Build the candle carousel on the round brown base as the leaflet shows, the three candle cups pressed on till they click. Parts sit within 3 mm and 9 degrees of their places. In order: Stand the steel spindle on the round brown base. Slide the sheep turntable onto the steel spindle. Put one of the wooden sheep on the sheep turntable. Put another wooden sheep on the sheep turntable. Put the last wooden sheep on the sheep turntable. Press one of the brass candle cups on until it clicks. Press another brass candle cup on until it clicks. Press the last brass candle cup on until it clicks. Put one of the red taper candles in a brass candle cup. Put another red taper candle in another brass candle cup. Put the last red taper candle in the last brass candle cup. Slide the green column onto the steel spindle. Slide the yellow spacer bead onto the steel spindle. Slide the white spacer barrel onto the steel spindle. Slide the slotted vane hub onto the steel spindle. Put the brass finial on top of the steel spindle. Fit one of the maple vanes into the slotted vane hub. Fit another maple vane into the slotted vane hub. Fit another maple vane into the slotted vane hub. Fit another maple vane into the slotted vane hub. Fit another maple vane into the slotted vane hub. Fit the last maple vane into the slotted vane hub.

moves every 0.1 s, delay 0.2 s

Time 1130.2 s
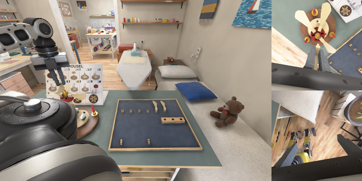C534 R603524208500600500565500424110e593503145 L414564350496600498588504548011e395522283 E550534

L500522500
L500520500
L500512500
L500504500
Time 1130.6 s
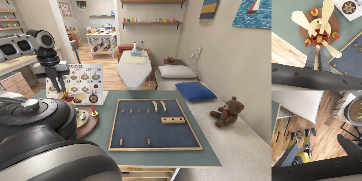C534 R603524208500600500565500424110e593503145 L413573350496600498589504545011e394524282 E550534

hold
hold
L501502500
L501504500501501499500
L501506500
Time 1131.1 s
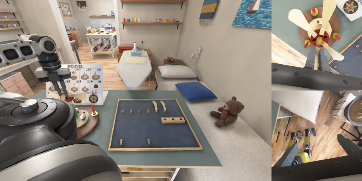C534 R603524208500600500565500424110e593503145 L413575350496600499589504546011e394524282 E550534

L500506499
L500507500
L500507500
hold
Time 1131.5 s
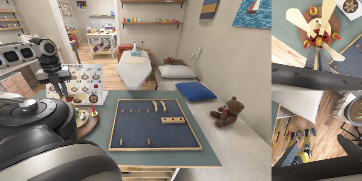C534 R603524208500600500565500424110e593503145 L414578350497600499589503545011e394525281 E550534

hold
L500500500
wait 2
L500502500
L500504500
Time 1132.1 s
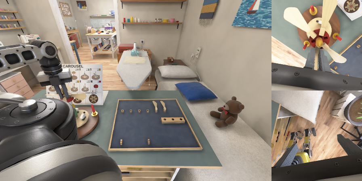C534 R603524208500600500565500424110e593503145 L414579350497600500589503545011e394525281 E550534

L500505501
L500505501500500500510
L500503500500500500506
hold
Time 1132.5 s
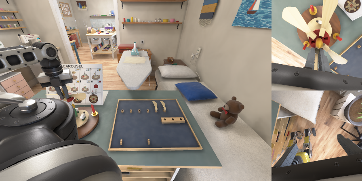C534 R603524208500600500565500424110e593503145 L414581350497600499589503545013e394525281 E550534

hold
hold
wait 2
L501487500
L504475501500498500504
